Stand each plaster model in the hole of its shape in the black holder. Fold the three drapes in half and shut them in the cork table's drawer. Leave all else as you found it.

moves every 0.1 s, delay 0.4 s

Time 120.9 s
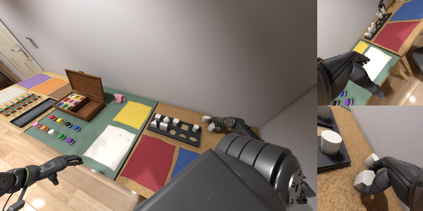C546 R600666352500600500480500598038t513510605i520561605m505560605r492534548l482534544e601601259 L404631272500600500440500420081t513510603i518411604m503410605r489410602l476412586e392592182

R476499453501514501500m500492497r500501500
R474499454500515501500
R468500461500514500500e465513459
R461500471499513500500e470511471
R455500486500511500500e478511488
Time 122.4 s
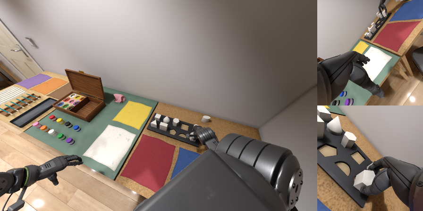C546 R561660331500600500523500597038t513510605i520560605m505559605r492536547l482535543e578616238 L404631272500600500440500420081t513510603i518411604m503410605r489410602l476412586e392592182

R455500519500506500500t500516498e468512533
R464502515500505500500e471509524
R478505509
R491506503
hold
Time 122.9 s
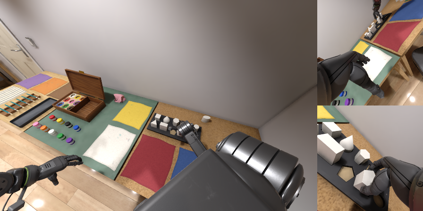C546 R538660341500600500532500595038t513510605i520560605m505559605r492536547l482535543e567624253 L404631272500600500440500420081t513510603i518411604m503410605r489410602l476412586e392592182

hold
hold
R501500500
hold
hold
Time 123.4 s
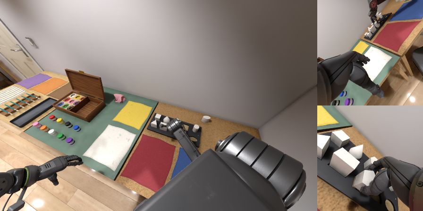C546 R528662345500600500536500593038t512510605i520560605m505559605r492536547l482535543e560626259 L404632272500600500440500420081t513510603i518411604m503410605r489410602l476412586e393592182

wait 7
R500501500500501500500
R500503500
R500505500
R501505500
R501505499
R501505499
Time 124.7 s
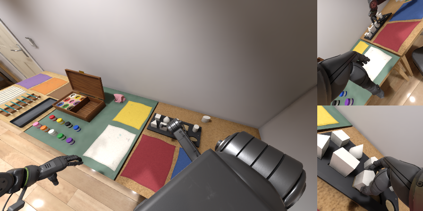C546 R528663346500600500536500593038t512510605i520560605m505559605r492536547l482535543e560626259 L404631272500600500440500420081t513510603i518411604m503410605r489410602l476412586e392592182

R501504499
R501503500
hold
hold
hold
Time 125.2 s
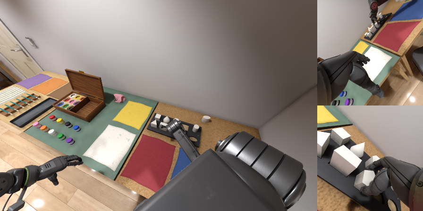C546 R528665346500600500537500593038t512510605i520560605m505559605r492536547l482535543e559626259 L404631272500600500440500420081t513510603i518411604m503410605r489410602l476412586e393592182

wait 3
Rt500508499i500496499m500496499
Rt499500500i500499500m500499500
Rt500499500i500501500m500501500
Rt500499500i500502500m500502500
Rt500499500i500503500m500502500
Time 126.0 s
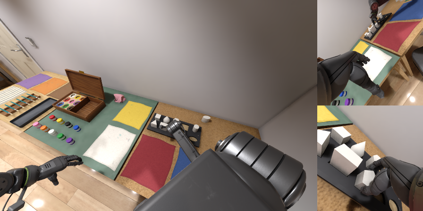C546 R528666346500600500537500593038t512510605i520560605m505560605r492536547l482535543e559626259 L404631272500600500440500420081t513510603i518411604m503410605r489410602l476412586e393592182

Rt500498500i500503500m500503500
Rt500493500i500511500m500512500r500498502l500499503
Rt501494500r500498503
Rt501498500r500499505l500498505
Rt500502500m500504500l500500503
Rt500503500m500503500r500500502l500500502
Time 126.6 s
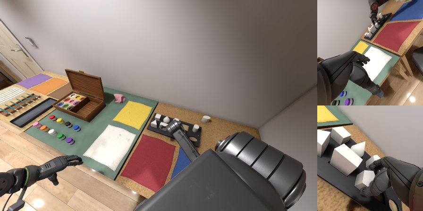C546 R528666346500600500537500593044t512507605i520564605m505562606r492536547l482535543e559626259 L404631272500600500440500420081t513510603i518411604m503410605r489410602l476412586e393592182

Rr500500502l501500501
Rm501502499
Rr500500502l500500501
Rl500500501
Rr500500501
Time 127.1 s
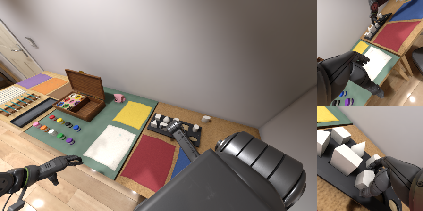C546 R528666346500600500537500593058t513503605i520573605m505574606r492534552l481534548e559626259 L404632272500600500440500420081t513510603i518411604m503410605r489410602l476412586e393592182

hold
Rm499500500
hold
R501497499m499499501
R501492499m500499501
R502485499
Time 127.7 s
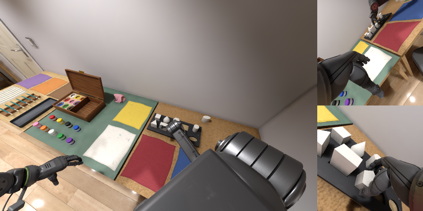C546 R528666346500600500537500593058t513504605i520573605m505575605r492534555l482533549e559626259 L404631272500600500440500420081t513510603i518411604m503410605r489410602l476412586e393592182

R502478499e496501499
R512477496500496500500e503499492
R527480490500491500500
R542486485500488500500
R549488484500486500500
R553492484500487500500
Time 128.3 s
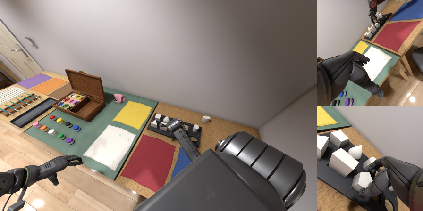C546 R529662346500600500537500593057t513504605i520573605m505574606r492534555l482533549e559626259 L404631272500600500440500420081t513510603i518411604m503410605r489410602l476412586e393592182

R555494484500488500500
R557497484500490500500
R558498484500491500500
R559499484500491500500
R560500484500491500500
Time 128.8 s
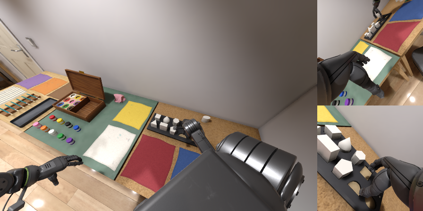C546 R546655340500600500520500598057t513504605i520573605m505574606r492534555l482533549e573621250 L404632272500600500440500420081t513510603i518411604m503410605r489410602l476412586e392592182

R560500484500491500500
R560500484500491500500
R559499484500491500500e525463483
R559499484500491500500e513474483
R559499484500492500500e504485484
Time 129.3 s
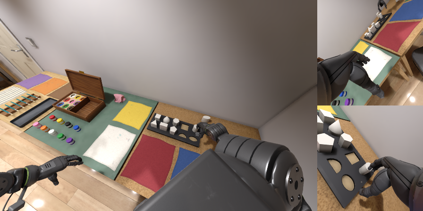C546 R571655333500600500505500600057t513504605i520573605m505574606r492534555l482533549e593607240 L404632273500600500440500420081t513510603i518411604m503410605r489410602l476412586e392592182

R560499484501492500500e500492487
R560500484501491500500e496500491
R559500484501491499500e492509496
R559500484500491499500e489517503
R558500484500491499500e490519510
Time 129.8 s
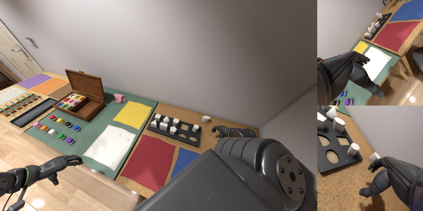C546 R594655327500600500493500600057t513504605i520573605m505574606r492534555l482533549e602592232 L404631273500600500440500420081t513510603i518411604m503410605r489410602l476412586e392592182

R558500484500490500500e499511516
R557500484500490500500e508501520
R548505487500492500500
R533513491500495499500
R517518495
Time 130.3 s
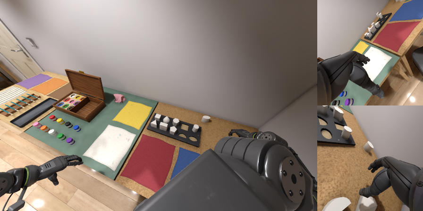C546 R622655320500600500479500598057t513504605i520573605m505574606r492534555l482533549e599595231 L404631273500600500440500420081t513510603i518411604m503410605r489410602l476412586e392592182

R507517498
R502512499
hold
hold
hold
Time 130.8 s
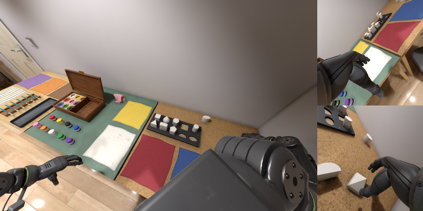C546 R638658315499600501470499595057t513504605i520573605m505574606r492534555l482533549e601597239 L404631273500600500440500420081t513510603i518411604m503410605r489410602l476412586e392592182

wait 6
R499501500500499500500t500497500i499503500m500503500
R499504500t500494500i499506500m500506500
R498507500
R498510499
R498511499
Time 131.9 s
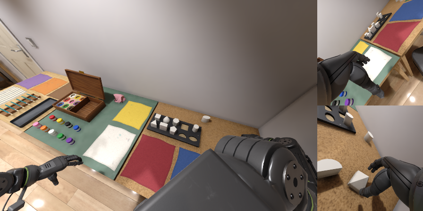C546 R638661315500600500470500595057t513504605i520573605m505574606r492534555l482533549e601598241 L404631273500600500440500420081t513510603i518411604m503410605r489410602l476412586e392592182

R499512499
R500512499
R500512500
R500512499
R500511500
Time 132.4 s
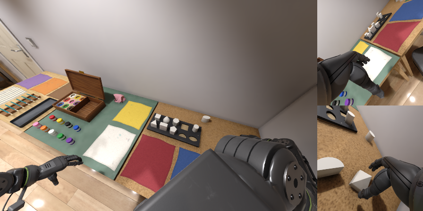C546 R638664315500600500469500595068t513499605i520579605m505580606r492534555l482533549e600599242 L404631273500600500440500420081t513510603i518411604m503410605r489410602l476412586e392592182

R500510499
R500508500
hold
hold
hold
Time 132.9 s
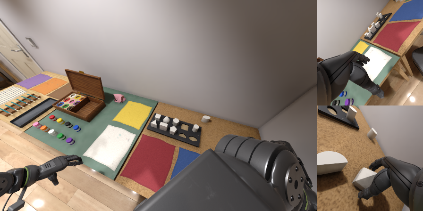C546 R638669315500600500469500595069t513498605i519579605m505580606r492534555l482533549e599601244 L404631273500600500440500420081t513510603i518411604m503410605r489410602l476412586e392592182

hold
Rt500505500i500495500m500496500l500499501
hold
Ri500495500m500496500
Rt500504500i500495500m500495500
Rt500505500i500495500m500495500
Ri500495500m500495500
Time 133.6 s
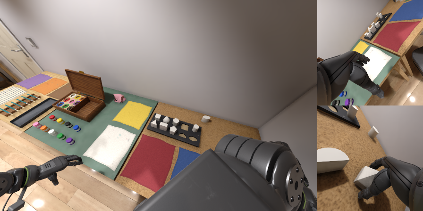C546 R638672315500600500469500595067t513499605i519578605m505579606r492534555l482533550e599602246 L404631273500600500440500420081t513510603i518411604m503410605r489410602l476412586e392592182

Rt500504500i500495500m500495500
Rt500504500i501500500m500495500
Rt500504500m500494500
Rt500501500i500499500m500499499
Rt500507500i499496500m500497499l501500499
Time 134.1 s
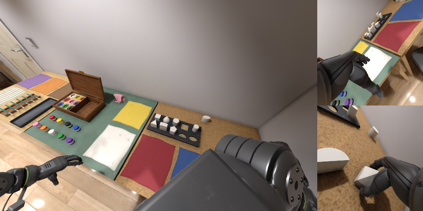C546 R638672315500600500469500595053t513506605i519571605m505572606r492534555l482532550e599602246 L404631273500600500440500420081t513510603i518411604m503410605r489410602l476412586e392592182

Rt501513499i499493499m500494498r500500498l501500498
Rt501516498i499492499m500492498
Ri500493499r500500498l501500498
Rt501516498i500492499m500491498r500500498l501500498
Rr500500498
Rr500500498l500500498
hold
Rt500516498r500500498l500500498
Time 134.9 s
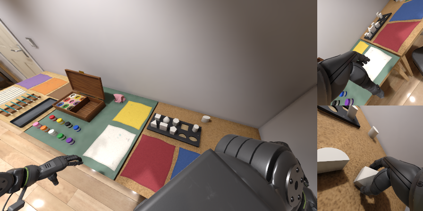C546 R638672315500600500469500595045t513510605i520568605m505568605r492534552l483533548e599602246 L404631273500600500440500420081t513510603i518411604m503410605r489410602l476412586e392592182

hold
R500498499r500500498l500501498
R500494499
R500488499
R499479499t501516498r500501499l500501499
R499472499
R499467500
R499467500
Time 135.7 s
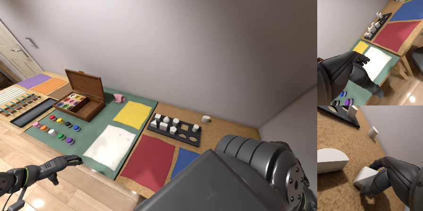C546 R638671315500600500469500595045t512510605i520567605m506567605r492534549l482533544e599602245 L404631273500600500440500420081t513510603i518411604m503410605r489410602l476412586e392592182

R492469503500501500500m499492499r499501499l500501500
R483473507500504500500
R471482513500507501500
R461491517500509501500
R455497521500510501500
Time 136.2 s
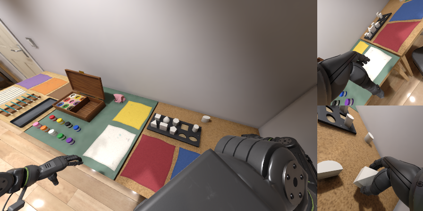C546 R638660315500600500469500595045t512510605i520567605m506567605r492535548l482534543e601598240 L404631273500600500440500420081t513510603i518411604m503410605r489410602l476412586e392592182

R452499521500510500500
R452499522500510500500
R452499521501511500500
R452499522501511501500
R452499522501511501500
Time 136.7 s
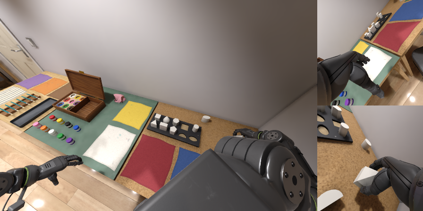C546 R624654322500600499480501598045t512510605i520567605m505567605r491536547l482535543e600597234 L404631273500600500440500420081t513510603i518411604m503410605r489410602l476412586e392592182

R453499521500511501500
R453499521500511500500
R453499521500511500500
R453499522501510500500
R453499522501510500500
